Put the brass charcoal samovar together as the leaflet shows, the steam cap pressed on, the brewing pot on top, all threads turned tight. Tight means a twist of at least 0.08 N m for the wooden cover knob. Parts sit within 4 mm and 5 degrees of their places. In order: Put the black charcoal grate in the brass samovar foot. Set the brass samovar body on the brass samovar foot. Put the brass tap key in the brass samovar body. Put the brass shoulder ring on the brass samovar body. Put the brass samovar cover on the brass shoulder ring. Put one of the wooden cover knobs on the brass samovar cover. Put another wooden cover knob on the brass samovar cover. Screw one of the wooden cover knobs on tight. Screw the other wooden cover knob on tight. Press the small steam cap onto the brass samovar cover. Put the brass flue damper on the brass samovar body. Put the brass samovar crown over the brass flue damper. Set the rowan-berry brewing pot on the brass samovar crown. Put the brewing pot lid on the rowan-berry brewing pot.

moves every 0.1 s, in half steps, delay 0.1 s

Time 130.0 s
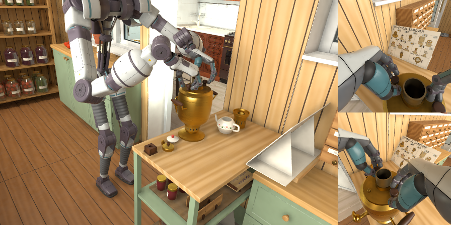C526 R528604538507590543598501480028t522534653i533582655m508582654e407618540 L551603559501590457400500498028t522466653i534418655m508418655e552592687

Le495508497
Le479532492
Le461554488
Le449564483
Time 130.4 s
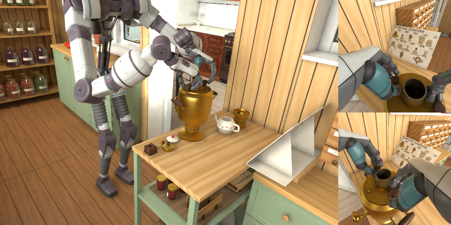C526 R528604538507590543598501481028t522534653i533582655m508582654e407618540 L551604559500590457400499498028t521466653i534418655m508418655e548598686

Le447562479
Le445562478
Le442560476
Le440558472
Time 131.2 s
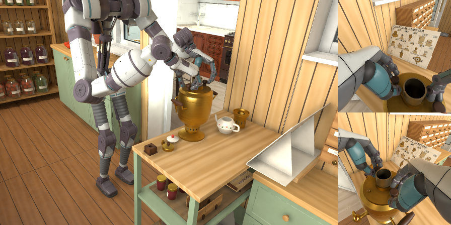C526 R528604538507590543598501481028t522534653i533582655m508582654e407618540 L551603559500590457400499498028t521466653i534418655m508418655e529617678

hold
hold
R501498498508498498500t500503500i500498500m501499500 L501500498500496500500t500499500i500503500m501502500
R501498498514494497500t500506500i500495500m501496500 L499498497500494500500t500496500i500506500m501505500
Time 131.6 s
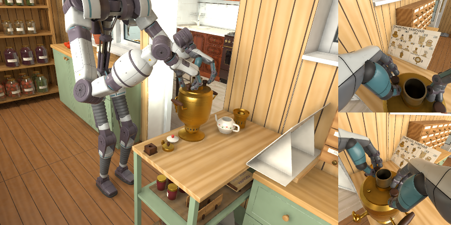C526 R528603539508589545598501481027t522534653i533582655m509582654e407619540 L551603559501590457400500497028t521466653i534418655m509418655e529617678

R501500498511494497500m500495500 L499498497500494500500i500507499
R501500498505498499500t500505500i500495500m500495500 L501500498500498500500t500496500m500505500
R500500500502514501500t500506498i500498499m500498499 L500500500500514500500t500496500m499500500
R496500502500532500500t502518494i499493497m499493497 L502500501500532500500t501495499i499503500m499503499
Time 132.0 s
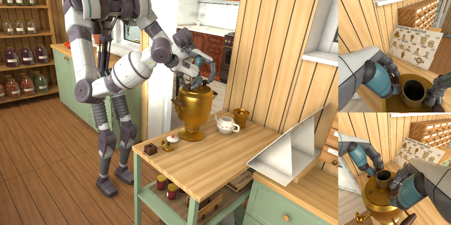C526 R528603538509586550598501480019t521538654i533577655m509578655e407619541 L551603558501590457400500498019t521462653i534424654m509422655e529617678

R494500506500548500500t503529489i498488495m499489494e476534539 L503500502500548500500t502482494i498509497m499509496
R494500506500556500500t503526490i498489496m499489495e480538549 L506500501500556500500t503472489i497515494m499515493
R497500505500560500500t504527490i498488496m499487495e488536551 L506500501499560502500t502474490i498514495m500514494
R497502505497560501500t504529489i498486496m499486494 L507500500499560502500
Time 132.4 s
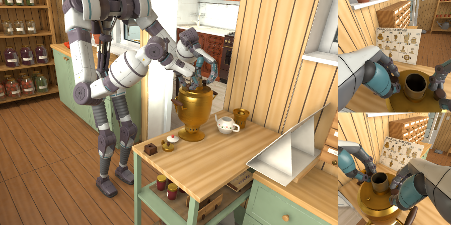C526 R528603539527586543584502445016t521541652i533577654m509578654e403626550 L551604559485591461406499535015t522460652i533425654m508423654e534613689

R496500507497560501500 L507500500497560501500i498514496
R496500507499560502500e504518535 L507500500497560501500t501475491
R498500508499562502500t504527490i498487496e505508519 L507500500498560503500t501476492i498513496m499513495
R499500506499562502500t504525491i498488496m500488495e508498502 L507500497498560503500t500478493i498512496m499512496
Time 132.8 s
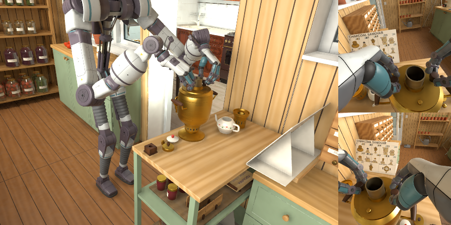C526 R528603539542587527552501415015t521541653i533576654m508578654e404631558 L551604559469591471429499571015t522460652i534426655m509423654e541606697

R499500506499560502500t504524491i498489496e518494494 L507500497499560502500t500480493i498511496m499511496
R500502507499560502500t504523492m500489496e527486483 L505500496499560502500t500482495i498509497m499510497
R502500508499560502500t503522492i499490496e538478476 L505500496499560502500t500484495i498508497m499508497
R502500508499558502500m500490496e547476484 L505500496499558502500t499485495
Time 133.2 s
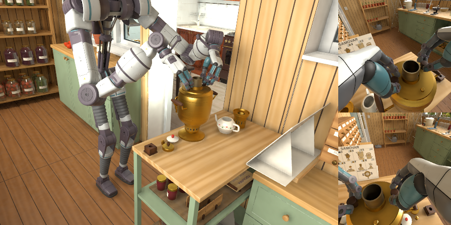C526 R528604540549587506511501401016t521541653i533576654m509578654e408628555 L551603559459590486466499594016t522461653i534426654m509423654e547599694

R501502505501552503500 L505500496499552502500t499485496i498507498m500507497
R502500504501544503500e553494521 L503500495499544502500t499486496
R501500503499526502500t503523492i498489497m499489496 L501500498500526500500t499484495i499508497m500508497
R502500501499510502500
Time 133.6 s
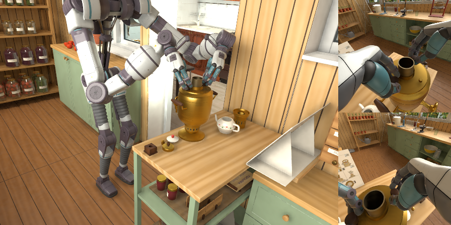C526 R528604540549587491481500402016t521541652i534576654m509578654e417626558 L552603558456590498495500600016t522461653i534425655m509423654e549595687

Rt504524491m499488495
hold
Rt504523492m500489495 Lt499489497i498505499m500506498
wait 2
Rt503522493m499489496 Li499506498
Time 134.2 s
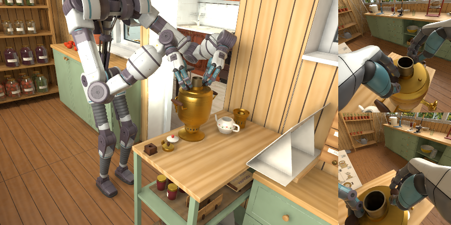C526 R528604540548587491480500402016t521541653i534576654m508578654e418626558 L552603558457590498495500600016t522461653i534425655m509423654e549595687

hold
Lt499490497m500506498
hold
Rt503520493i498490497m500490496
R500500500500502496500t502510497i499495498m500495498 L502498501500502500500t499495499i499503499m500503499
R497500501498504487500t500501500i500499500m500499500 L502498501500506500500t500499500i500499500m500501500
R497500501497506486500t500499500i500501500m500501500 L500498500499506502500t500501500m500499500
R497500501497506493500 L498498499502506501500i500499500
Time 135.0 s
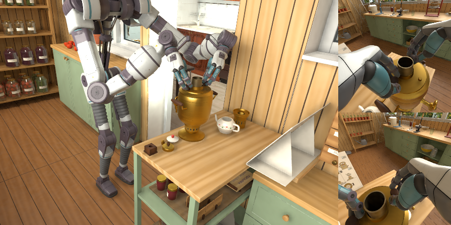C526 R528604540552585489478501402018t521539653i534577654m509578654e416628559 L552603559456590499498500600019t522462653i534424655m509423655e549595686

R498502499499492497500i500501500m500501500 L499498502502492501500t500501500i500499500m500499500
R500502496500468500500t500500499i500501500m500501500 L501500503500468500500i500499500m500499500
R498502492500444500500t500497500i500504500m500504500e430494450 L499502506500444500500t500503500i500496500m500495500
R496498491500426500500t500497500i500503500 L493500507498428499500t500504500m500496500
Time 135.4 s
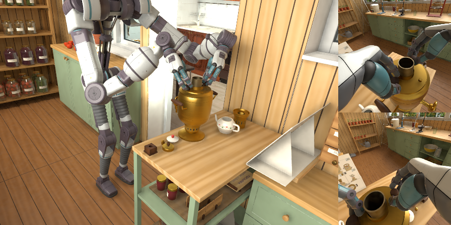C526 R528604540554584496491501400021t521538653i534579655m509580654e408628555 L552603559456590494484499599021t522464653i534423655m509421655e548597691

R496496488501418498500 L491498506498420499500t500502500m500498500
R499498490502416497500t500498500m500501500e412466421 L492500505498418499500i500497500e466540529
R502500489502416497500m500499500 L493500503498418499500
R503500488503416499500i499501500 L492502502501418498500
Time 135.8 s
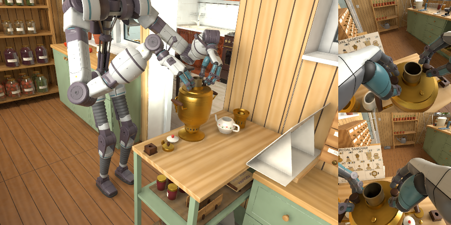C526 R528604540548584526547501412027t521535653i534581655m509583654e392621539 L551603559466590471434499575028t521466653i534419655m509418655e542604698

R505496489503416499500t500499500 L492500502501418498500
R506496490504416498500 L493500500501418498500
R506498490504422498500 L493502500501422498500
R507498493504432498500 L492498498501432498500
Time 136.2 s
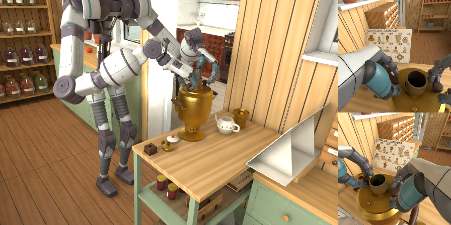C526 R528604539524584549588502453028t521534653i533582655m509582654e390609525 L551603559487590458403499526028t521466653i534418655m509418655e533614687

R505498496502450497500 L494500499502452497500
L497500498504476498500
R500498500
hold
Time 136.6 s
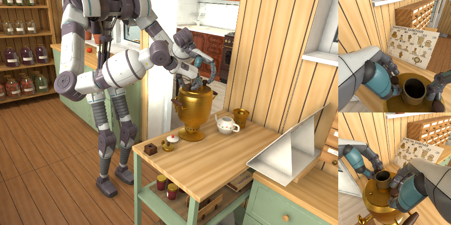C526 R528604538510583555598501480028t521534653i533582655m509582654e393605522 L551603559501590457400500498028t521466653i534418655m509418655e530616678

hold
L500500500500500500500
hold
hold
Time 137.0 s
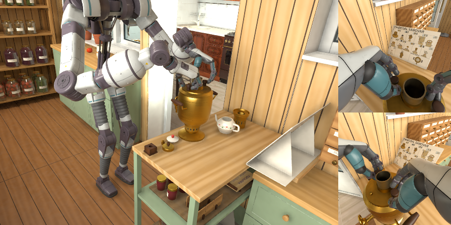C526 R528604538511583555598501480028t521534653i533582655m509582654e393605522 L550603559501590457400500498028t521466653i534418655m509418655e530616678

R500498500
hold
hold
hold
R501502498500496500500t500502500i500497500m500497500 L503502499500498500500t500496500i500504500m500504500
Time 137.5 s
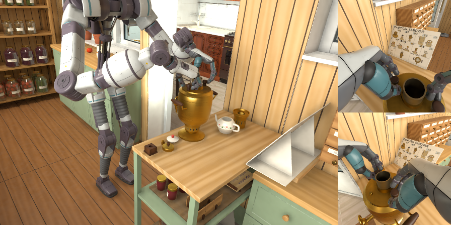C526 R528603538511583555598501480028t521534653i533582655m509582654e393605522 L551603559501590457400500498028t521466653i534418655m509418655e530616678

R502502497500492500500t500504500i500495500m500496500 L503502499500496500500t500495500i500505500m500505500
R503500499502492501500m500496500 L503502499500494500500t500495500i500506500m500505500
Rt500503500i500495500m500496500 Lt499500500i500501500m500501500
R497500501500514500500t500500501m500496500 L502502501500514500500t501490497i499504498m500505497e511492521
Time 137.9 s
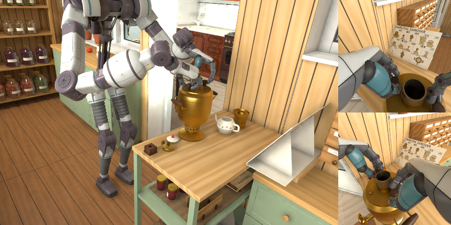C526 R528603538508583556599501484021t521537653i533578655m509579654e395605522 L551603559502590457400500495020t521462653i534423655m509422655e530616677

R495502501500532500500t501511497i499495498m500495498 L503502499500532500500t502479493i498509497m500509496
R493502503500548500500t503525492i498490496m500490495 L504500500500548500500t503473490i498512496m499513494
R492500505500556500500t504531488i498486495m499488494e468534530 L506498501499556502500t503470488i498513495m499514494
R494500506498560499500t503527490 L508498502499560502500i498513495
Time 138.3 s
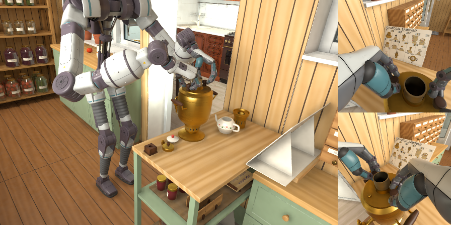C526 R528604538521583552592502460016t521540653i533576654m509577654e388609526 L551604559491591458402500520016t522460652i533424654m509423654e534613687

R495500509497560501500t503527490i498485495m499487495 L508498502497560501500t502471489i498514495m500515494e534464563
R496500507499560502500 L507498500497560501500
R496500507500562500500t504526491 L507498500497560501500t502472489
R496500507500562500500t504525491i497486495m500489495 L507498497499560502500t502473490i498512496m499514495
